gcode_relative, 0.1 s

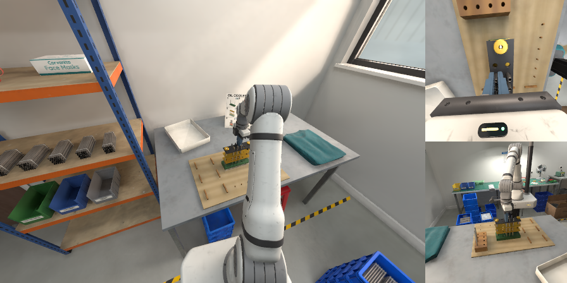R 615 -170 995, 0 0 -100, -99 -14 0, 7. Base. Camera 7 131 1559, 75 -17 -64, -22 -98 0

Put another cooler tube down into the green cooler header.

G91 G1 X0.0 Y0.0 Z0.0 A0.0 B0.0 C0.0 S19.3
